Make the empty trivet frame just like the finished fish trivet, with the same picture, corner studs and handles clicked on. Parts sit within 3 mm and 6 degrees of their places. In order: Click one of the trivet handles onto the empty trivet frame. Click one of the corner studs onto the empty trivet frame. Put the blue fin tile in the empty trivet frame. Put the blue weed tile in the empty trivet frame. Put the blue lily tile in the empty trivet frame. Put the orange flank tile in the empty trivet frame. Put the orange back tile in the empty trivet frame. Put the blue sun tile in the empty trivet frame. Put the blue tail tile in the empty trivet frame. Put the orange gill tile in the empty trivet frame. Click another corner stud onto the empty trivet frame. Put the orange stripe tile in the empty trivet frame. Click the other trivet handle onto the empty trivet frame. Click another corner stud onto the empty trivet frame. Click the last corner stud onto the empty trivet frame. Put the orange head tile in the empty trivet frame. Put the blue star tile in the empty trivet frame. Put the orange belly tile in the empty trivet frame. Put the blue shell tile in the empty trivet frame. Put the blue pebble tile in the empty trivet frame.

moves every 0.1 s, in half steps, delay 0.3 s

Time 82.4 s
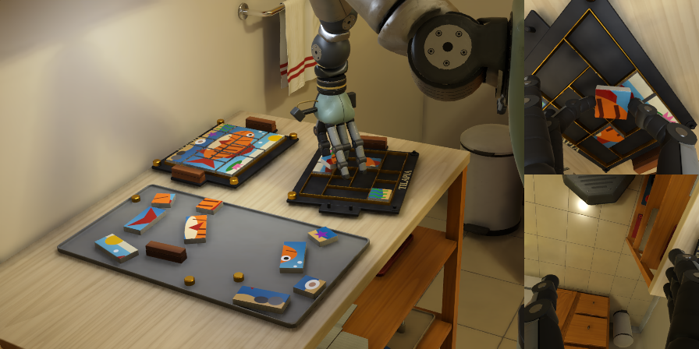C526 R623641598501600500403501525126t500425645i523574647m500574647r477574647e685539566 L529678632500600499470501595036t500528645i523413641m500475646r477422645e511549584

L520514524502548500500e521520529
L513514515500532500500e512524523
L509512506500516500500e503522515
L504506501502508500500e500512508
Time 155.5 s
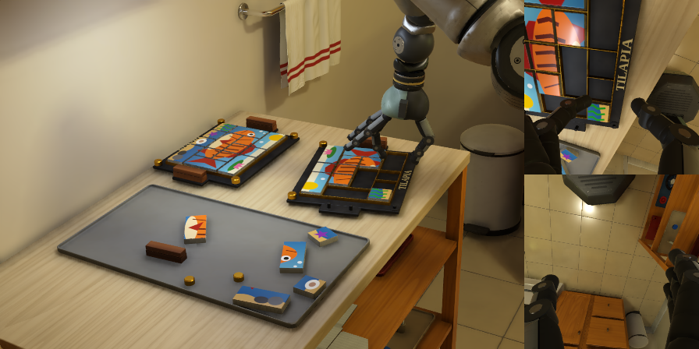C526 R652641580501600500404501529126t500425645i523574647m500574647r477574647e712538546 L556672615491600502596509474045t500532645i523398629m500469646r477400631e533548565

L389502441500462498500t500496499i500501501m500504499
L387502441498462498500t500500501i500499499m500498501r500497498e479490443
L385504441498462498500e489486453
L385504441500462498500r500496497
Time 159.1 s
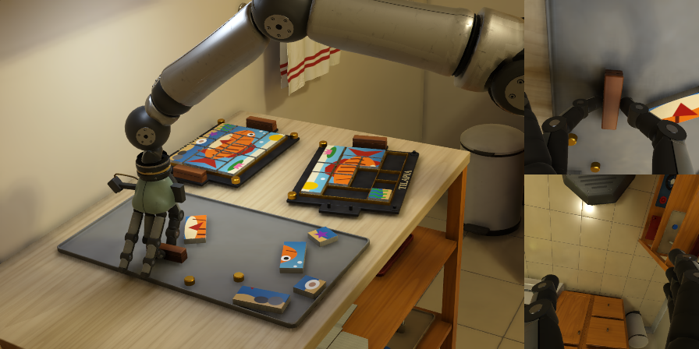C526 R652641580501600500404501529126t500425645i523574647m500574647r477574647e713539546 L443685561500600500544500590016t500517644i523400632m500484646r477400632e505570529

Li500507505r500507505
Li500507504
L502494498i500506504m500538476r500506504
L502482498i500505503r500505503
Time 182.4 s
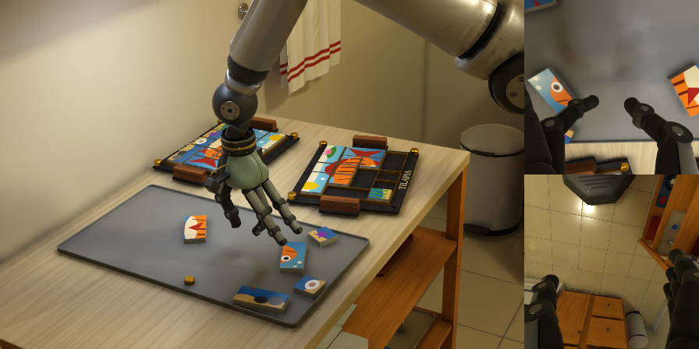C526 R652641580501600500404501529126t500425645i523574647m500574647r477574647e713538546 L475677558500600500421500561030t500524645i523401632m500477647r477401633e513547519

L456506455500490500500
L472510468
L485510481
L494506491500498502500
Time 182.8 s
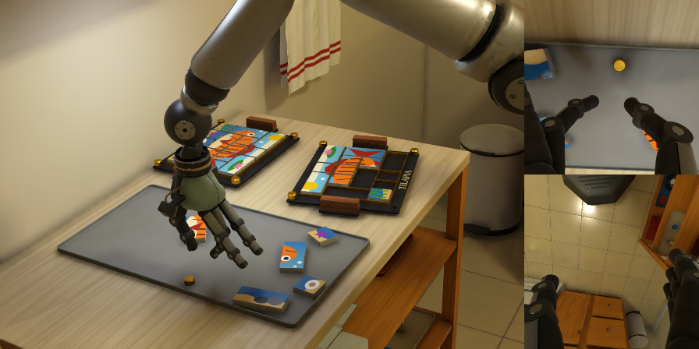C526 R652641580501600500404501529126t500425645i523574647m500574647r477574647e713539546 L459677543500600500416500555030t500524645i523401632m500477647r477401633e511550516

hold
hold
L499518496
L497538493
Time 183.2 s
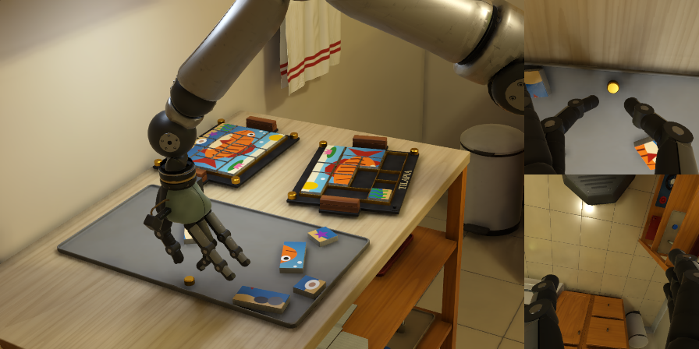C526 R652641580501600500404501529126t500425645i523574647m500574647r477574647e713539546 L456679540500600500415500552030t500524645i523401632m500477647r477401633e510552516

L499538494
L499522496
L501512496
L503504496500500500500
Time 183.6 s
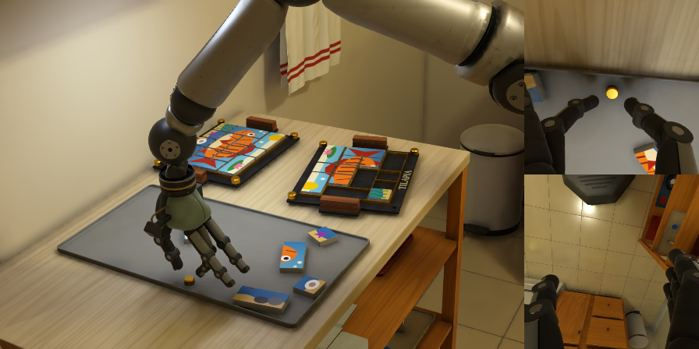C526 R652641580501600500404501529126t500425645i523574647m500574647r477574647e713539546 L456683539500600500415500552030t500524645i523401632m500477647r477401633e508555517

Lm500501500
hold
hold
L502498498t500497501m500504500
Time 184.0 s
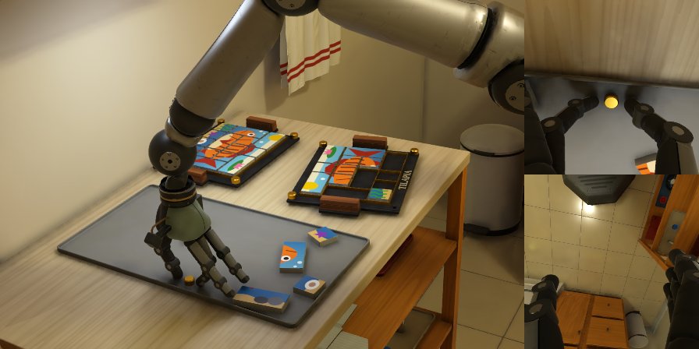C526 R652641580501600500404501529126t500425645i523574647m500574647r477574647e713538546 L455686539499600500415500552030t500525645i523401632m500477647r477401633e507557517

L503496496t500494500m500507500
L503496496t500490500m500510500
Lt500492500m500506500
Lm500506500
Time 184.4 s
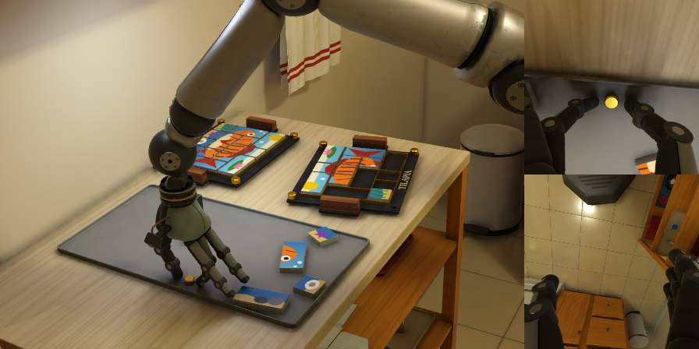C526 R652641580501600500404501529126t500425645i523574647m500574647r477574647e713539546 L455686539500600500415500552027t500524645i523401632m500479647r477401633e507557517

Lt500499499i500497497m500504498
Lt500497498i500499499m500509496r500499499
Li500502501r500501501
Lt500494498i500503502m500507498r500503502
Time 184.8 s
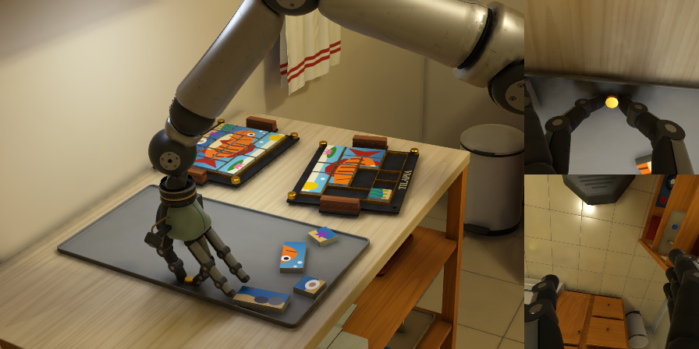C526 R652641580501600500404501529126t500425645i523574647m500574647r477574647e713539546 L455686539500600500415500552015t500517645i523401632m500484647r477401633e507557517

Li500502502r500502502
Lr500502502
Li500499499r500504503
L500494498r500502501
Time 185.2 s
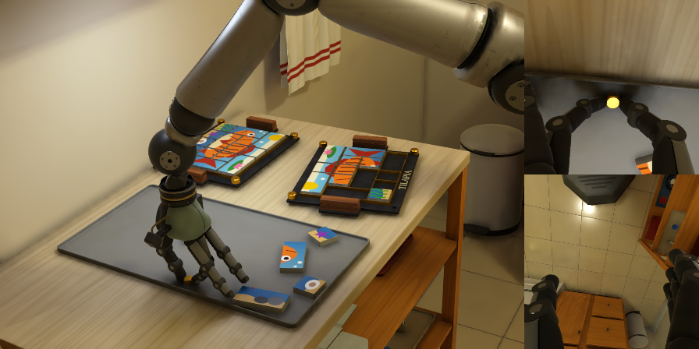C526 R652641580501600500404501529126t500425645i523574647m500574647r477574647e713538546 L455686539500600500415500552014t500518645i523407637m500486646r477404635e507557517

L500482498
L502468498
L512460502
L523460509500496500500
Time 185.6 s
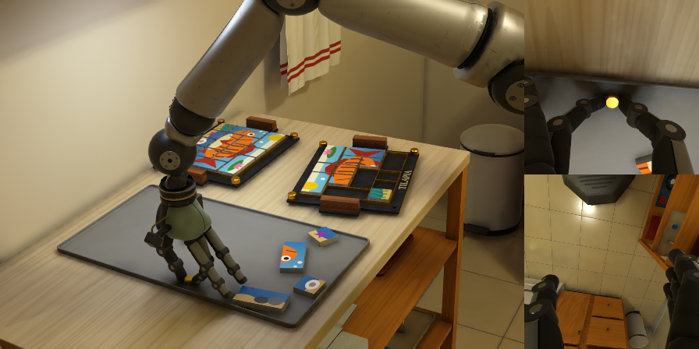C526 R652641580501600500404501529126t500425645i523574647m500574647r477574647e713538546 L455686539500600500415500552014t500517645i523408638m500486647r477409638e507557517

L543474519500492500500
L565490531500488500500
L587496546500486500500
L601496555500482500500
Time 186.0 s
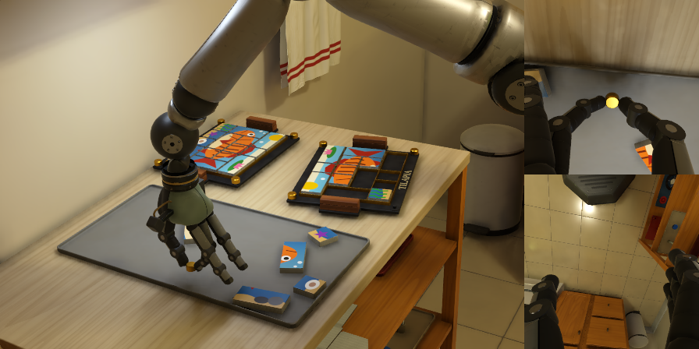C526 R652641580501600500404501529126t500425645i523574647m500574647r477574647e713538546 L459678540499600499414500550014t500517645i523410639m500486647r477411640e511549515

L609496556500482498500
L609498556500482498500
L607498556500482500500
L609498556500482500500
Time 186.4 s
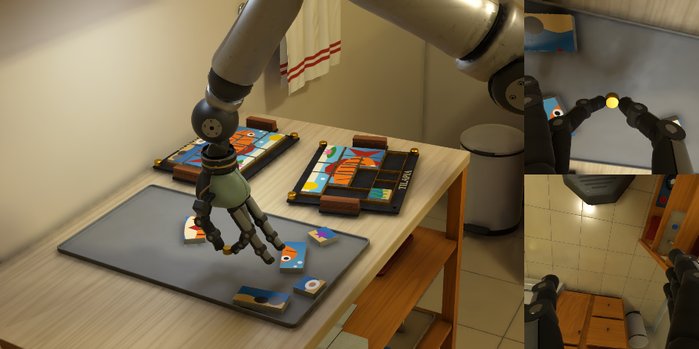C526 R652641580501600500404501529126t500425645i523574647m500574647r477574647e713538546 L478677551500600500408500540014t500517645i523410639m500486647r477411640e514545515

L609498556500480500500
L609496556500480500500
L607496556500482500500
L607498556500482500500
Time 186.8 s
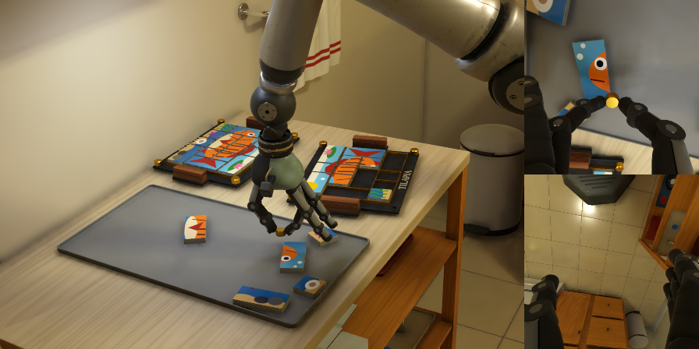C526 R652641580501600500404501529126t500425645i523574647m500574647r477574647e712538546 L499677562500600500404500528014t500517645i523410639m500486647r477411640e514545516

L607498556500482500500
L605496555500482500500
L598496552500480500500e479582557
L586498548502480500500
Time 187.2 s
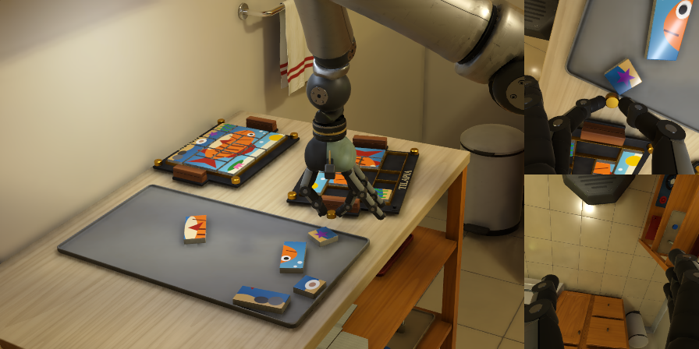C526 R652641580501600500404501529126t500425645i523574647m500574647r477574647e712538546 L526678577500600500401500512014t500517645i523410639m500486647r477411640e510554527

L568508536502484500500
L554516527500488500500
L531516516500494500500
L519512508502496500500
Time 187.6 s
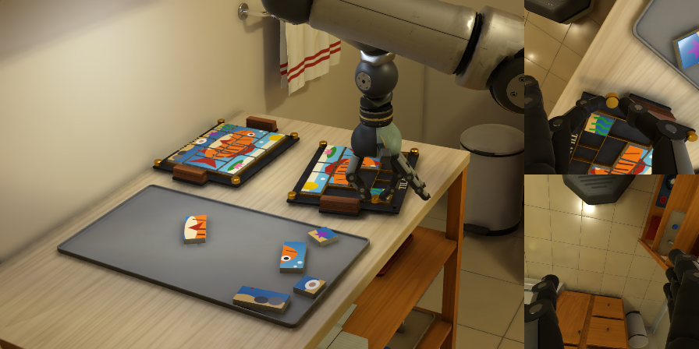C526 R652641580501600500404501529126t500425645i523574647m500574647r477574647e712538546 L547678588500600500400500498014t500517645i523410639m500486647r477411640e506573539

hold
hold
hold
L500504498500500500500
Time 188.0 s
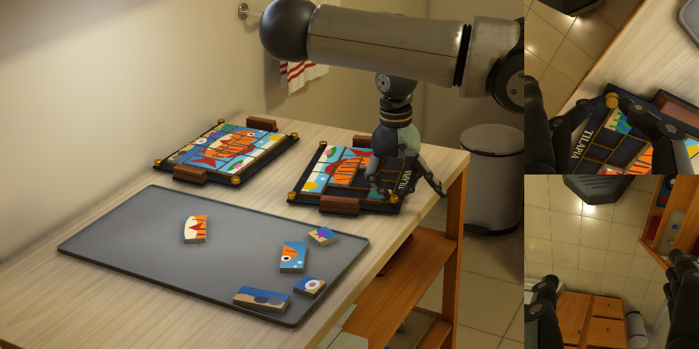C526 R652641580501600500404501529126t500425645i523574647m500574647r477574647e712538546 L553681592500600500400500492014t500517645i523410639m500486647r477411640e506583542

L500510498
L500508498
L500504498500498500500
L501504496
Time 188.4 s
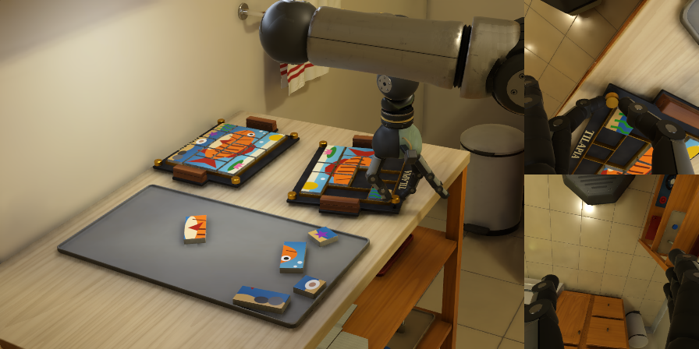C526 R652641580501600500404501529126t500425645i523574647m500574647r477574647e712538546 L553682592500600500400500492014t500517645i523410639m500486647r477411640e506584543

L501506496
L503506496
L503504496
L500502498
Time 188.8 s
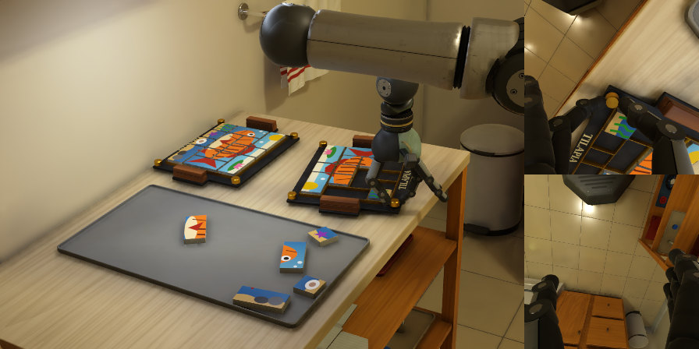C526 R652641580501600500404501529126t500425645i523574647m500574647r477574647e712538546 L553684592500600500400500491014t500517645i523410639m500486647r477411640e506585543

hold
hold
Lt500497499i500497498m500506498r500496497
Lt500499500i500499499m500502500r500499499
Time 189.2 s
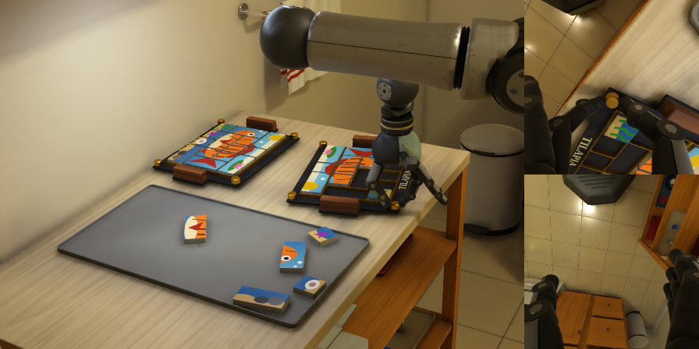C526 R652641580501600500404501529126t500425645i523574647m500574647r477574647e712538546 L553685592500600500400500491014t500517645i523410639m500486647r477411640e506586543

Lt500501500i500499500m500499500r500499500
Li500501501
Lt500501500m500499500
Lt500501500m500499500
Lt500503500m500497500
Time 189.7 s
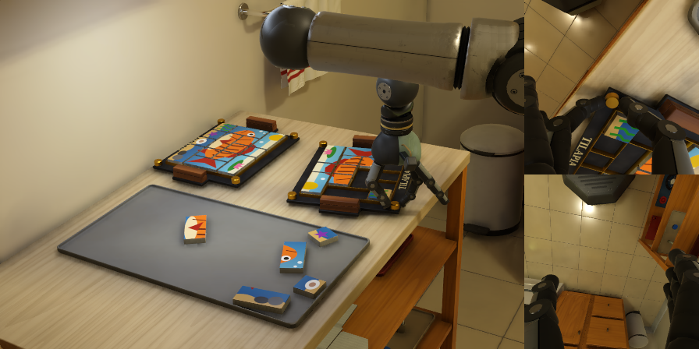C526 R652641580501600500404501529126t500425645i523574647m500574647r477574647e712538546 L553685592500600500400500491016t500518645i523409639m500485647r477412641e506586543

Lt500505500m500496500
Lt500503500i500497498m500496500r500498499
Lt500501500i500492494r500492494
Lr500491493
hold
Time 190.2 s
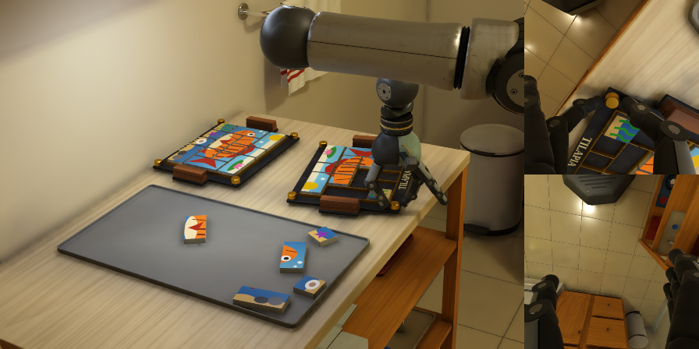C526 R652641580501600500404501529126t500425645i523574647m500574647r477574647e712538546 L553685592500600500400500491023t500522645i523410639m500481647r477410640e506586543

Li500495496r500493494
L501492496i500496496
L501488496i500496496
L502484498i500496496
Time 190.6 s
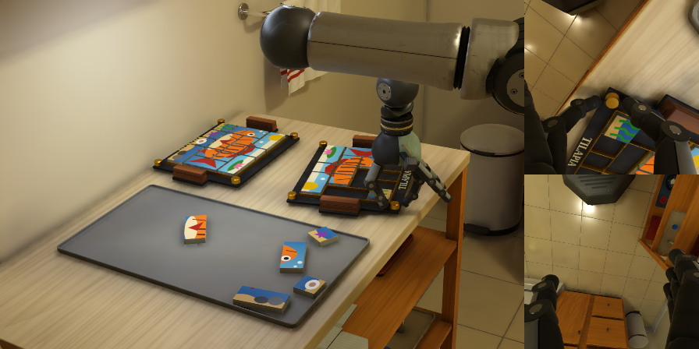C526 R652641580501600500404501529126t500425645i523574647m500574647r477574647e712538546 L553685592500600500400500492025t500522645i523402634m500480647r477401632e506586543

L500482498i500496496
L501486496i500496496
hold
hold
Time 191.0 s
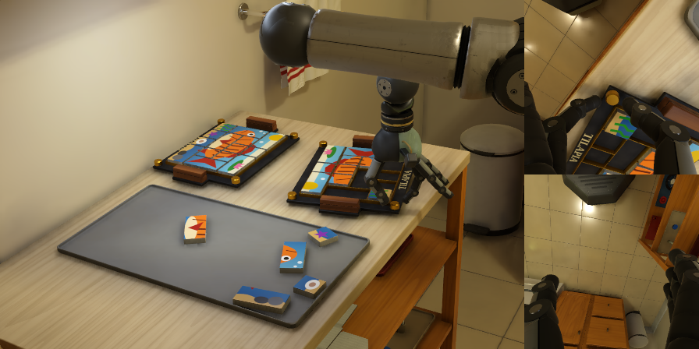C526 R652641580501600500404501529126t500425645i523574647m500574647r477574647e712538546 L553683592500600500400500492025t500522645i523402633m500479647r477398630e506584543

hold
L504498499t500496500i500495496m500505500
L508498500t500494500m500507500
L508498500m500507499
L508498500t500494500m500507499
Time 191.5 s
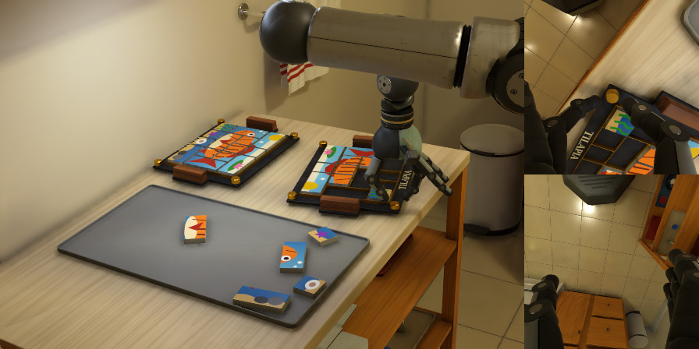C526 R652641580501600500404501529126t500425645i523574647m500574647r477574647e712538546 L553682592500600500400500492025t500522645i523402634m500480647r477398630e506584543

Lt500494500m500506500
L503500496t500495500m500505500
L503504496t500494500m500505500
L503510496t500494500m500506500
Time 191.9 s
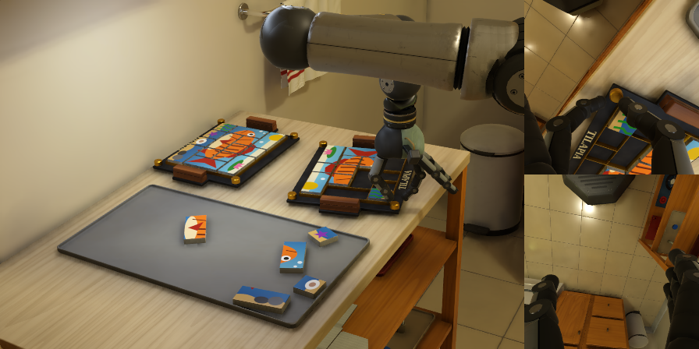C526 R652641580501600500404501529126t500425645i523574647m500574647r477574647e712538546 L555682592500600500400500492012t500517645i523399630m500487647r477398630e506586543

L500512498t500494500i500499499
L502518498t500499499m500502499
L504522499t500490496i500501500m500515492r500502502
L506524499t500479489i500503502m500532479r500505504
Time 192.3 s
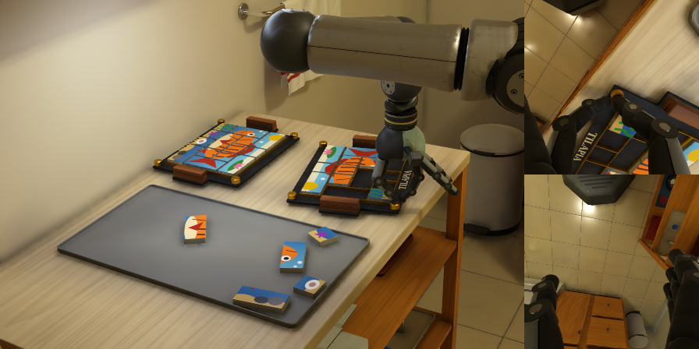C526 R652641580501600500404501529126t500425645i523574647m500574647r477574647e712538546 L555682592500600500400500491000t500510645i523398630m500494647r477398630e506587544

Lt500469480i500505504m500544463r500506505
L506520499t500468479i500505504m500546460r500506505
L505510497t500470480i500504503r500506505
L505500497i500503502r500506505
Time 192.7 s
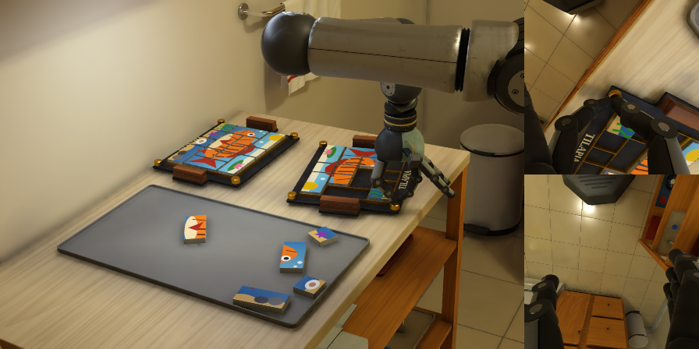C526 R652641580501600501404501529126t500425645i523574647m500574647r477574647e712539546 L554683592499600501400499491000t500507643i523404634m500495646r477401632e506589544

L505492497r500506504
L505486497i500501500
L503486496500500500500r500503502
Li500498499r500504503
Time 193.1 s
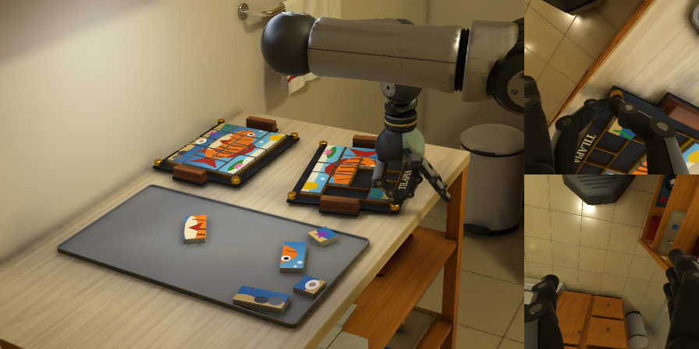C526 R651641581501600500404501529126t500425645i523574647m500574647r477574647e712539546 L555683592500600500400500491000t500505642i523411640m500495646r477408638e506588544

Lr500505503
Lt500472481r500502501
Lr500499499
Lr500501500
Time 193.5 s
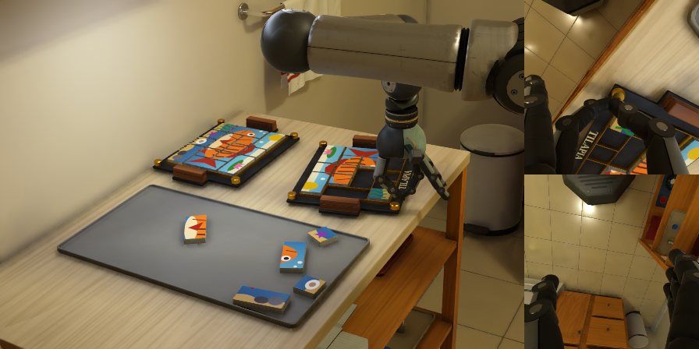C526 R652641580501600500404501529126t500425645i523574647m500574647r477574647e713538546 L555682592500600500400500492000t500505642i523414642m500495646r477412641e506587544

L495488493t500477485i500498498m500540467r500499500
L483474484500502500500t500499496i500493495m500515488r500493495
L467472473500506500500t500526502i500487490m500479500r500485489
L451480460500506500500t500534502i500486489m500465501
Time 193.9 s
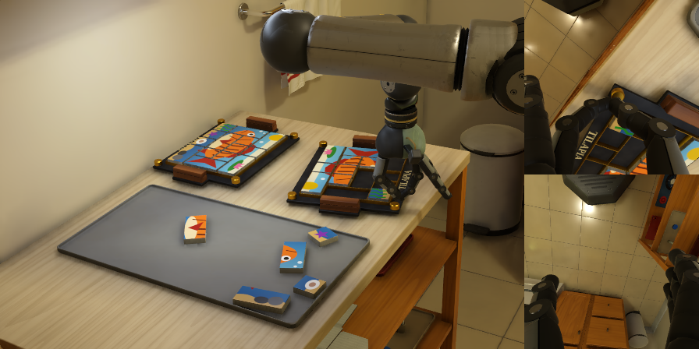C526 R652641580501600500404501529126t500425645i523574647m500574647r477574647e712538546 L555682592500600500400500491000t500505642i523412641m500495646r477414641e506587544

L433490448500506498500t500532502i500491493r500489491
L420496441500508498500t500520501i500494495
L413498436500508498500m500492500
L411498436500508498500t500503500m500498500r500499499
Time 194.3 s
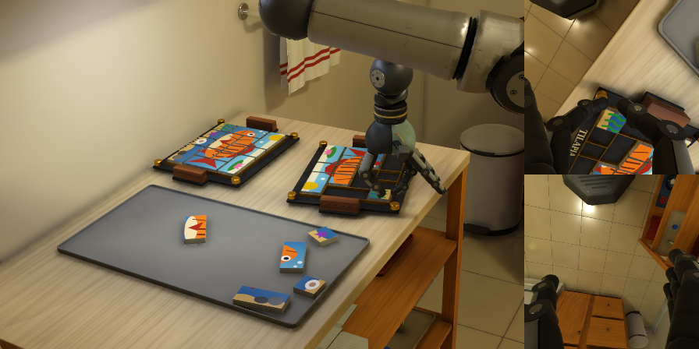C526 R652641580501600500404501529126t500425645i523574647m500574647r477574647e712538546 L548677587499600500400499495022t500521644i523403634m500481646r477403634e507569537

L411498436500508498500t500501500
L411500436500508498500
L414500438500508500500m500501500
L420498441500510500500
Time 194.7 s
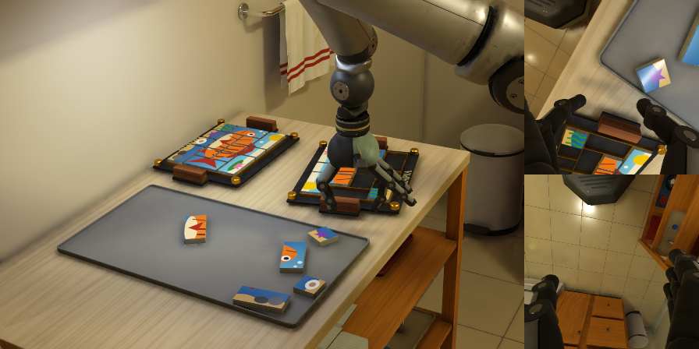C526 R652641580501600500404501529126t500425645i523574647m500574647r477574647e712538546 L526677572501600500400501502061t500540644i523398630m500461647r477397629e512549520

L434502450500508500500t500499501
L450508464500506500500
L468512475500504500500
L481512484
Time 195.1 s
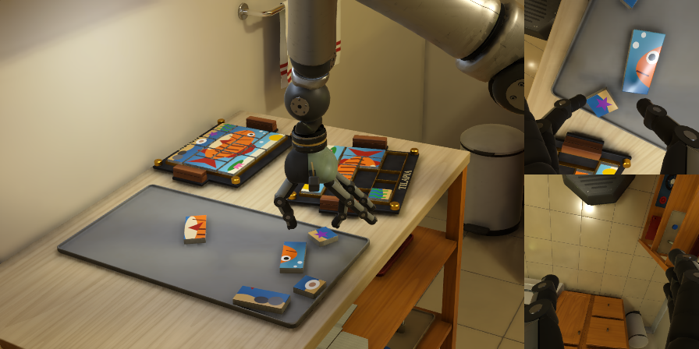C526 R652641580501600500404501529126t500425645i523574647m500574647r477574647e713538546 L507677560501600500400501509061t500540644i523398630m500462647r477397629e514544513

L492508490500502500500
hold
hold
hold
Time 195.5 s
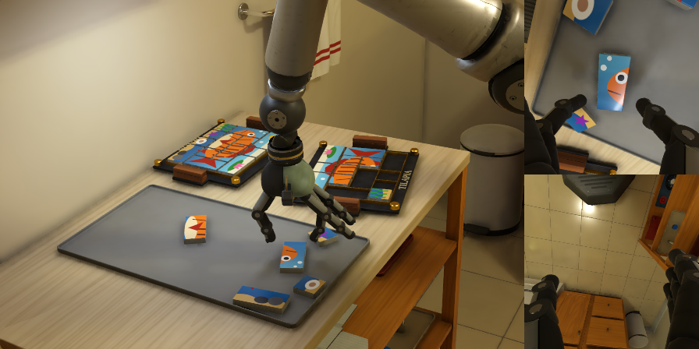C526 R652641580501600500404501529126t500425645i523574647m500574647r477574647e713538546 L501679555502600500401502511060t500539645i523398630m500462647r477397629e514544512

L503504496t500496500m500504500
L505510495t500496499m500506499
L505518495t500484497i500502502m500523495r500504504
L505522495t500498500i500499499m500502500r500499500
